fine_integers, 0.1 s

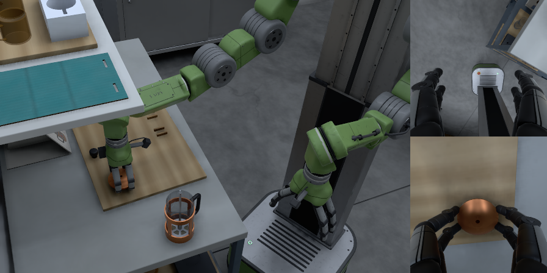R 598 -346 882, 1 0 -100, 50 87 0, 64, tips 19 -41 147, 18 39 147, -18 38 146, -18 -42 147. L 435 144 986, 1 -2 -100, -2 -100 2, 126, tips 18 74 147, 18 -74 147, -18 -74 147, -18 74 147. Base. Camera 1134 372 1901, -57 -44 -69, -65 76 4
59753,-34597,88180,8144,30287,11,6417,1859,-4134,14675,1842,3883,14654,-1842,3799,14635,-1842,-4187,14651,43524,14400,98646,31261,-241,213,12610,1842,7401,14657,1842,-7408,14653,-1842,-7408,14653,-1842,7409,14653,0,0,0

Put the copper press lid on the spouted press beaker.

59771,-34562,89471,8144,30286,9,4837,1857,-2897,14496,1842,1964,14348,-1842,1803,14294,-1842,-1983,14352,43519,14408,98648,31255,-240,230,12610,1842,7401,14657,1842,-7408,14653,-1842,-7408,14653,-1842,7409,14653,-5,2,2
